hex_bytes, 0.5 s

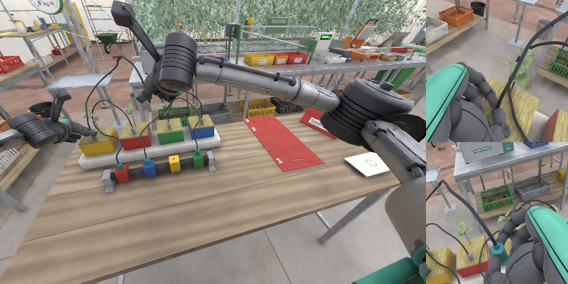R -175 182 404, -71 67 19, 23 -3 97, 5, tips 18 32 106, 19 59 108, 6 46 63, -10 44 56, -22 42 51. L -427 355 471, 31 74 59, 88 0 -47, 0, tips 21 -37 106, 19 -55 106, 7 -44 63, -10 -42 57, -21 -41 52. Base. Head -16 35. Camera 1352, 1 64 77, 100 -2 0

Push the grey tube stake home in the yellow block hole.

800800800800800800FFF80080080080080080080080080080080080080080080082D8017C3800800800FFF7EF87D84B7E97968458008008007FF7F37F37FC7F37F58017FE7FE800800
